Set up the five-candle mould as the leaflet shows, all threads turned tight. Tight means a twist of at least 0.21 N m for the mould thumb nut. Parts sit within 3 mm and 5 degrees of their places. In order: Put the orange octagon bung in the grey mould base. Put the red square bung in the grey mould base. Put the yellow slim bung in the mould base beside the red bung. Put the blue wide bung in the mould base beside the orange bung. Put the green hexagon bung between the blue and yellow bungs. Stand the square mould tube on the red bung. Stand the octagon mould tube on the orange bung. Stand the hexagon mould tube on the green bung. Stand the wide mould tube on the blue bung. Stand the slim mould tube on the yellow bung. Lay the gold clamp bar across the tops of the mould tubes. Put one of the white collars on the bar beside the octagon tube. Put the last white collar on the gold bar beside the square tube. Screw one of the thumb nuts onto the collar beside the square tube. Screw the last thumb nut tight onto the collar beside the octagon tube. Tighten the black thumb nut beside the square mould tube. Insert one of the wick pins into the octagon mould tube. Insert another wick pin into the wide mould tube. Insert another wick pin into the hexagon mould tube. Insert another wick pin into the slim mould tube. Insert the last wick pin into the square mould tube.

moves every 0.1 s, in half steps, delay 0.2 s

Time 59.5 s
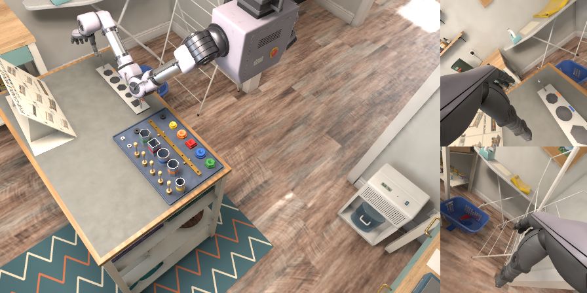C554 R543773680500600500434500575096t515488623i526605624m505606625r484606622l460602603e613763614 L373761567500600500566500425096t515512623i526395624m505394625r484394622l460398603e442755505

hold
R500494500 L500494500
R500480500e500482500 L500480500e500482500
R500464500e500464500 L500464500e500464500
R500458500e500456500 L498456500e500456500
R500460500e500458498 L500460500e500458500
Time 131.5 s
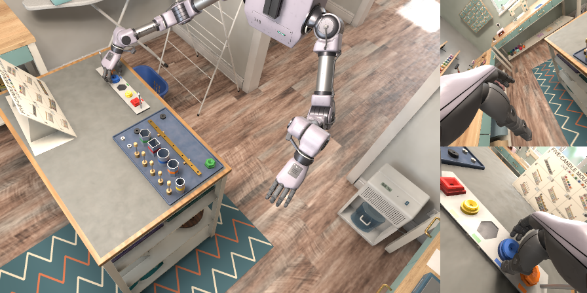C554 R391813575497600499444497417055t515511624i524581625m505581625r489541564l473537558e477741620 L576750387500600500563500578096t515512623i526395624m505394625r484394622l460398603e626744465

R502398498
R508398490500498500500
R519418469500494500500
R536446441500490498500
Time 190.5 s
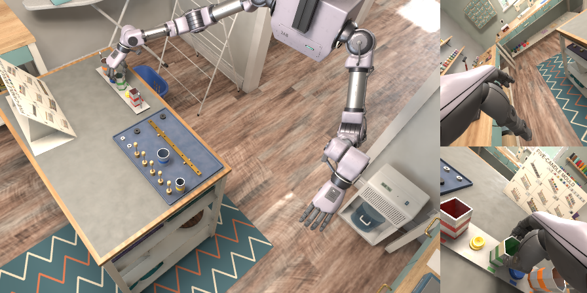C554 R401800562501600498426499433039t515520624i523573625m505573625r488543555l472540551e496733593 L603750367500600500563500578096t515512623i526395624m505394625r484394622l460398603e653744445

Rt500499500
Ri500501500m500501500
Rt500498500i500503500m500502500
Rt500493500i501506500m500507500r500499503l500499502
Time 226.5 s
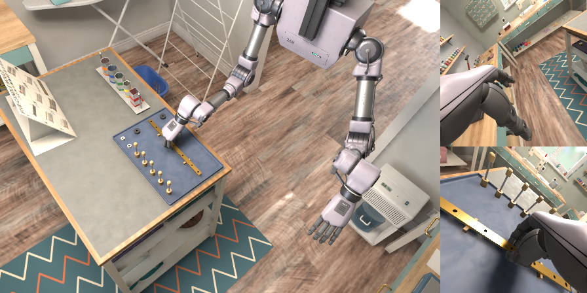C554 R476815471500600500425500434013t515532624i522560625m505560625r489540565l473538558e553765542 L609750356500600500563500578096t515512623i526395624m505394625r484394622l460398603e658744434

Rl500500498
Rr500500497l500500498
hold
Rr500501497l500501498
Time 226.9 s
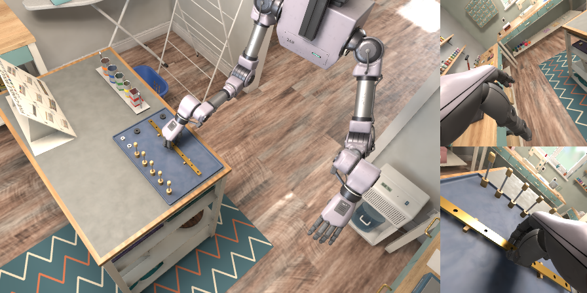C554 R476815471500600500425500434012t514533624i522560625m505560625r489540560l473538555e553765542 L609750356500600500563500578096t515512623i526395624m505394625r484394622l460398603e658744434

hold
R500500498
Rm500482491r500501499l500501498
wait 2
R500472500
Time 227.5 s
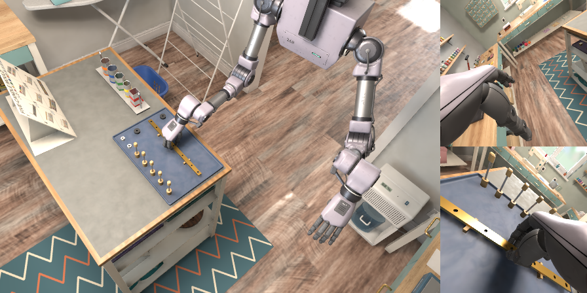C554 R476815471500600500425500434012t514533624i522560625m505560625r488542557l472539552e553765542 L609750356500600500563500578096t515512623i526395624m505394625r484394622l460398603e658744434

R500442500
R496414498
R496396498
R494394506
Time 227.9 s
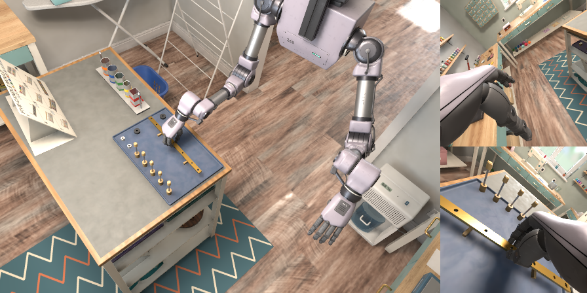C554 R476807471500600500425500434012t514533624i522560625m505560625r488542556l472539551e554765542 L609750356500600500563500578096t515512623i526395624m505394625r484394622l460398603e658744434

R487400518
R465428543
R448460568
R441484582
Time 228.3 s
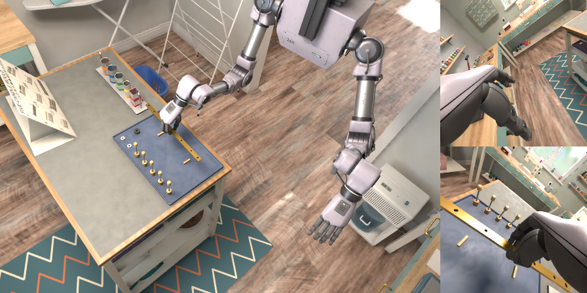C554 R474786473500600500425500434012t514533624i522560625m505560625r488542556l472539551e550764540 L609750356500600500563500578096t515512623i526395624m505394625r484394622l460398603e658744434

R439492586
R439496584t505532485m500481490r500501499l500501500
R439498584
R439496584
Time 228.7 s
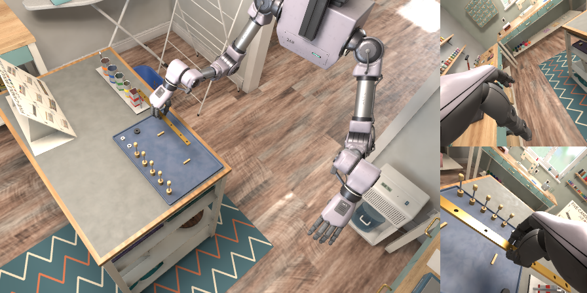C554 R461783491500600500425500434012t514533624i522560625m505560625r488542556l472539551e536763557 L609750356500600500563500578096t515512623i526395624m505394625r484394622l460398603e658744434

R439496584
R439496584
R439496584
R439496586
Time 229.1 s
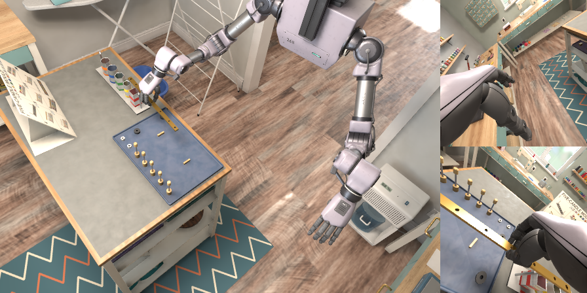C554 R448783510500600500425500434012t515533624i522560625m505560625r488543556l472540551e522755581 L609750356500600500563500578096t515512623i526395624m505394625r484394622l460398603e658744434

R441496582
R439498586
R439498586
R439496584
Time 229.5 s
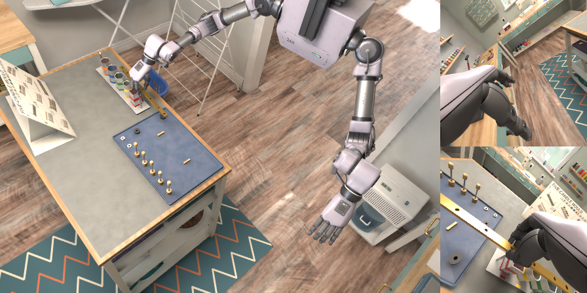C554 R435783529500600500425500434012t515533624i522560625m505560625r488543556l472540551e513740599 L609750356500600500563500578096t515512623i526395624m505394625r484394622l460398603e658744434

R439496584
R439496584
R443498580
R452496566
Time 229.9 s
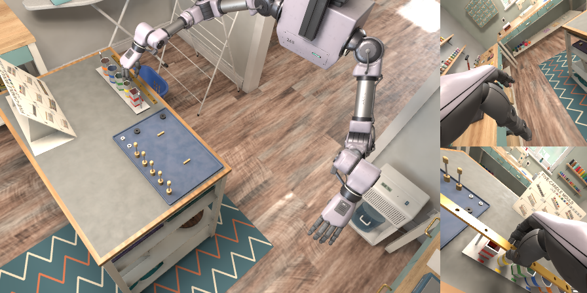C554 R421783547500600500425500434012t515533624i522560625m505560625r488543556l472540551e507726608 L609750356500600500563500578096t515512623i526395624m505394625r484394622l460398603e658744434

R464496547
R481496525
R494498508
hold
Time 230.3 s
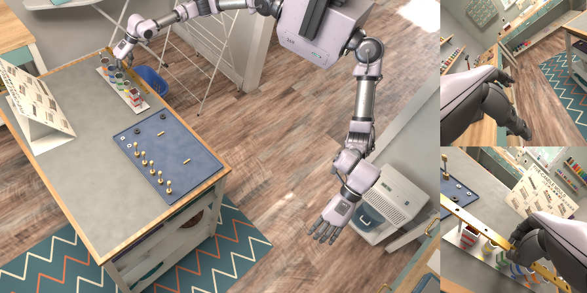C554 R412783560500600500425500434012t515533624i522560625m505560625r488543556l472540551e504721608 L609750356500600500563500578096t515512623i526395624m505394625r484394622l460398603e658744434

hold
B501499500
B505493500
B512483500
B516476499
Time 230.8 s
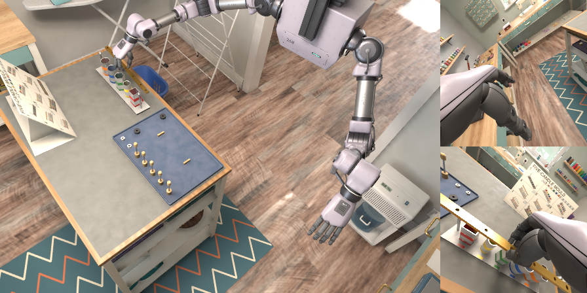C554 R412783561500600500425500434012t515533624i522560625m505560625r488543556l472540551e503721608 L608750356500600500563500578096t515512623i526395624m505394625r484394622l460398603e658744434

B513480499
hold
hold
hold
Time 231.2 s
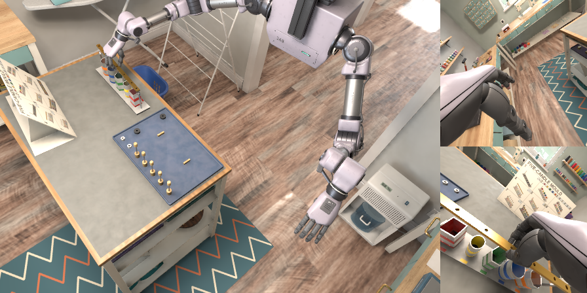C554 R401782562500600500425500434012t515533624i522560625m505560625r488543556l472540551e494721609 L597750357500600500563500578096t515512623i526395624m505394625r484394622l460398603e648744435

hold
hold
hold
R498504500500498500500
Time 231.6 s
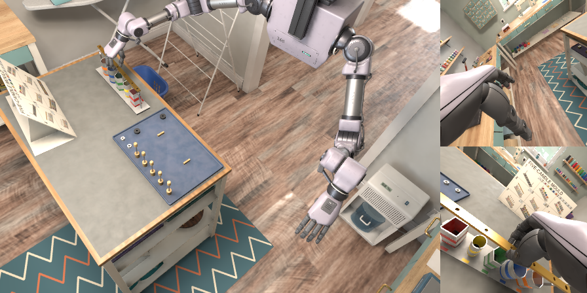C554 R402783562500600500425500434012t515533624i522560625m505560625r488543556l472540551e494721609 L598750357500600500563500578096t515512623i526395624m505394625r484394622l460398603e648744435

R498510502498494502500
R498510500
R498504502
R498500500500498500500
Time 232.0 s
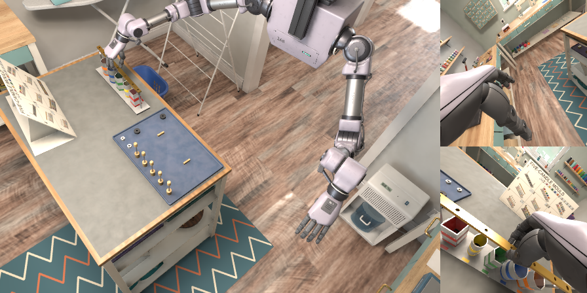C554 R402785562499600499427499432012t515533624i522560625m505560625r488543556l472540551e494722608 L598750357500600500563500578096t515512623i526395624m505394625r484394622l460398603e648744435

hold
hold
Rt504531486
hold
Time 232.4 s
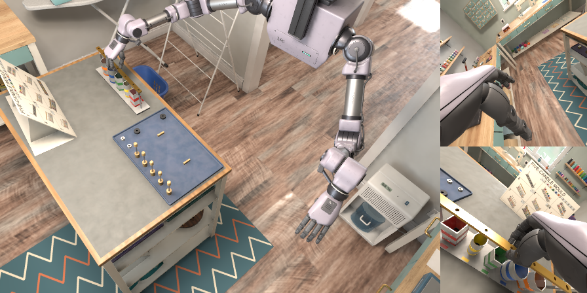C554 R402785562499600499427499431012t515533624i522560625m505560625r488543556l472540551e494722607 L598750357500600500563500578096t515512623i526395624m505394625r484394622l460398603e648744435

R498502500498502500500
R498506502
R498508500498500500500
R498508500
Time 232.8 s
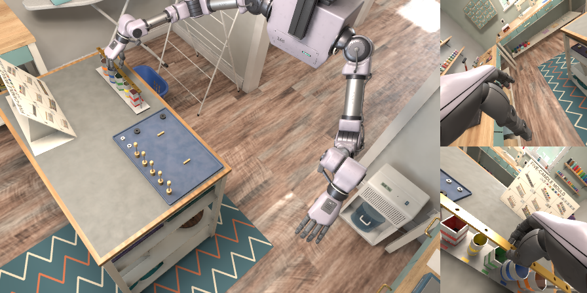C554 R402786562499600498427498432012t515533624i522560625m505559625r488543556l472540551e494723607 L598750357500600500563500578096t515512623i526395624m505394625r484394622l460398603e648744435

R498508500
R498508500
hold
R500500500
